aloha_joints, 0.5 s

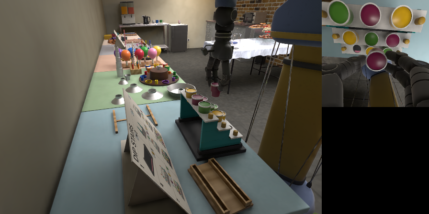R joints 90 48 -107 134 -77 -12 -68, 519 -216 256, 0 1 -100, -46 -89 -1, 38, tips 0 -30 176, 15 31 178, -15 30 178. Torso joints 878. Base. Camera 1178 184 543, -57 -67 -47, -75 66 -3
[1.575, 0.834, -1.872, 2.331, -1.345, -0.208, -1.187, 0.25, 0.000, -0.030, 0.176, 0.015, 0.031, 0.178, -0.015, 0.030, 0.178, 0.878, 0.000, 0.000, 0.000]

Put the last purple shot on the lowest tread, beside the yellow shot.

[1.567, 0.609, -2.014, 2.207, -1.200, -0.269, -1.103, 0.15, 0.000, -0.023, 0.174, 0.015, 0.024, 0.176, -0.015, 0.024, 0.176, 0.882, 0.000, 0.000, 0.000]
